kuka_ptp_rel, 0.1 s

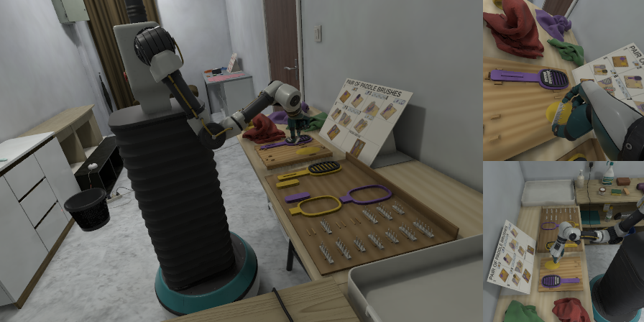R joints 14 8 102 30 -86 -35, 488 -206 102, 0 -1 -100, 76 65 0, 32, tips 15 14 124, 15 78 125, 7 45 63, -10 42 56, -22 41 51. Torso joints 413. Base. Camera -71 -1140 525, 28 86 -42, 92 -36 -14

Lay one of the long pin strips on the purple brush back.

PTP_REL {A1 4.46, A2 -2.75, A3 -6.23, A4 0.41, A5 -2.27, A6 -7.25}
GRIP(17.1)
